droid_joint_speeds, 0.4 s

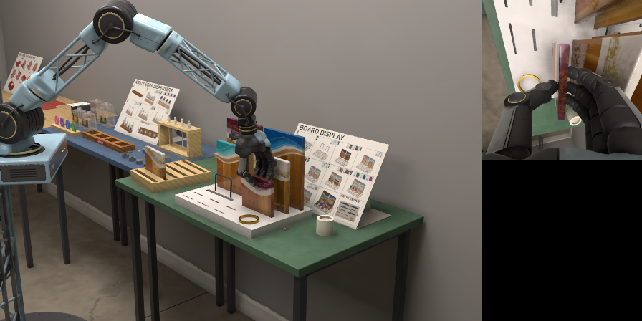R joints 22 44 15 86 0 43 -45, 849 -107 152, 17 16 -97, 82 53 23, 10, tips 0 -19 176, 30 14 178, 0 14 178, -30 15 178. Torso joints 528. Base. Camera 595 -2060 812, 10 95 -29, 99 -10 0

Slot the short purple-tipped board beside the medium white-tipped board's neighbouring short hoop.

[-0.01, 0.03, -0.01, 0.00, -0.01, -0.03, 0.01, 1.00, 0.000, 0.000, 0.000, 0.000, 0.000, 0.000, 0.000, 0.000, 0.000, 0.000, 0.000, 0.000, 0.000, 0.000, 0.000, 0.000]
